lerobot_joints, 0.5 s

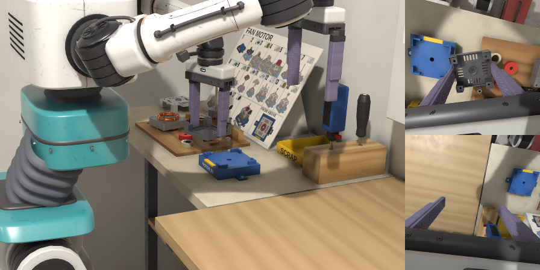R joints 119 41 -102 90 -69 98 -132, 480 -225 257, 0 0 -100, 0 100 0, 128. L joints 94 34 -99 109 -89 83 -85, 413 120 76, 0 0 -100, -35 94 1, 85. Torso joints 331. Base. Camera -267 -1302 575, 40 86 -31, 91 -42 2
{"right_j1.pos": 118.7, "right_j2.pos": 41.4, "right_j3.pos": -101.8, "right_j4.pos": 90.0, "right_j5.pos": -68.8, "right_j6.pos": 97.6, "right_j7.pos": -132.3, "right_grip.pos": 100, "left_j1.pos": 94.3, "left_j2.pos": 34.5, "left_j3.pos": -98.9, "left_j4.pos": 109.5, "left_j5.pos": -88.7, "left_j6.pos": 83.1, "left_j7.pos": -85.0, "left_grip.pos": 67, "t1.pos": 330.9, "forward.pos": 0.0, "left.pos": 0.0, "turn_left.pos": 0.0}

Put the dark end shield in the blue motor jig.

{"right_j1.pos": 118.7, "right_j2.pos": 41.5, "right_j3.pos": -101.8, "right_j4.pos": 90.0, "right_j5.pos": -68.7, "right_j6.pos": 97.6, "right_j7.pos": -132.2, "right_grip.pos": 100, "left_j1.pos": 92.6, "left_j2.pos": 17.7, "left_j3.pos": -96.8, "left_j4.pos": 98.7, "left_j5.pos": -88.6, "left_j6.pos": 83.4, "left_j7.pos": -98.4, "left_grip.pos": 59, "t1.pos": 330.8, "forward.pos": -0.1, "left.pos": 0.0, "turn_left.pos": 0.0}
